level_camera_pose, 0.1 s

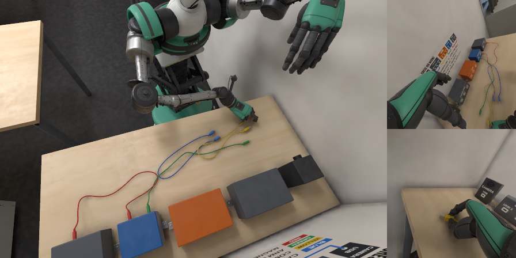R 318 769 468, 39 92 11, 80 -28 -54, 16, tips 18 56 116, 22 75 128, 4 98 125, -9 33 68, -20 33 62. L 262 296 369, -4 100 -7, 33 8 94, 96, tips 15 12 123, 21 -106 124, 4 -106 125, -13 -107 122, -28 -104 102. Base. Camera 1516, 5 90 44, 100 -6 0
R579692367539592511580472446016t500500500i500500500m500500500r500500500l500500500 L566574342496600493533508594096t500500500i500500500m500500500r500500500l500500500 B500500500

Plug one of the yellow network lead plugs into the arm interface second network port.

R579690367539592511580473446001t502508495i499489498r500500499l501501500
